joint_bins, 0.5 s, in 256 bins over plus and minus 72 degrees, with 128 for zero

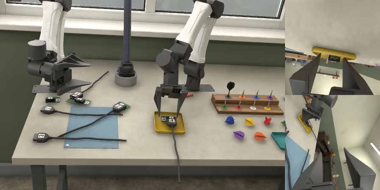R joints -14 -19 166 -59 16 92, 293 -177 984, 50 87 1, -1 -1 100, 66. L joints 47 -14 152 0 117 27, 304 127 820, 74 -13 -66, 17 99 0, 66. Camera 1352 -203 1500, -86 18 -49, 16 98 8

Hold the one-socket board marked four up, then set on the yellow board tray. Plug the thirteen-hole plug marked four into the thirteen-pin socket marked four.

128 128 128 128 128 128 224 128 124 125 135 128 128 222
